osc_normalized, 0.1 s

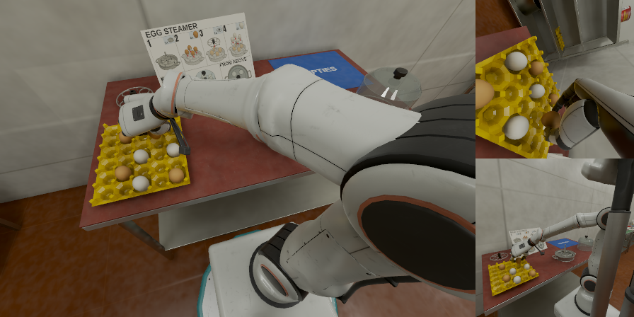R 533 278 94, 59 -5 -80, 10 100 2, 23, tips 22 36 176, 22 96 178, 9 64 90, -14 60 80, -31 59 72. Base. Camera 12 137 566, 58 -16 -80, -27 -96 0

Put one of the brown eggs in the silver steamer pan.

[-0.002, -0.130, 0.017, 0.013, 0.009, -0.115, 0.88, 0.000, 0.000, 0.000, 0.000, 0.000, 0.000, 0.000, 0.000, 0.000, 0.000, 0.000, 0.000, 0.000, 0.000, 0.000, 0.000, 0.000, 0.000]
